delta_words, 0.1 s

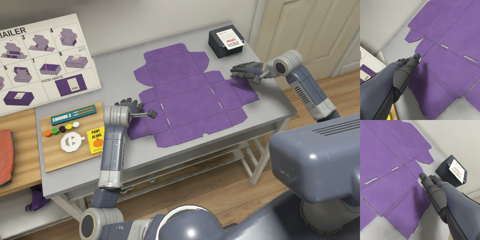R 258 878 741, 2 100 -3, -58 3 82, 29, tips 56 104 75, 26 143 97, 5 153 102, -18 145 98, -40 123 85. L -193 895 582, 0 100 -2, 9 -2 -100, 28, tips 55 -104 75, 26 -140 101, 4 -153 102, -18 -145 98, -40 -123 85. Base. Camera 1715, -2 83 56, 100 2 0

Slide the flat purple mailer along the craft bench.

R left 3 down 31 away 9 tipaway 0 open 1t499500500i500500501m500500500r500500501l500500501 L left 2 down 13 away 4 tipaway 0t500500500i501497496m500500500r500500499l500500501 B500500500
